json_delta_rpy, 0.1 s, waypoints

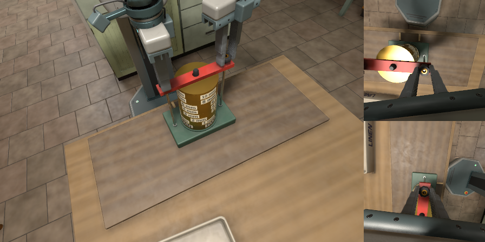R 580 -29 275, 0 0 -100, -100 -2 0, 30. L 565 155 274, 0 0 -100, -30 96 0, 30. Base. Camera 944 -64 644, -53 9 -84, 33 94 -10

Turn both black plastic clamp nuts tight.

{"right": {"position": {"x": -0.4, "y": 0.8, "z": -0.5}, "rotation": {"roll": -0.4, "pitch": 0.1, "yaw": 0.0}, "grip": 0.20}, "left": {"position": {"x": 0.2, "y": -1.7, "z": -0.1}, "rotation": {"roll": 0.0, "pitch": 0.0, "yaw": -0.4}, "grip": 0.20}, "base": {"forward": -0.9, "left": 0.2, "turn_left": 0.0}}
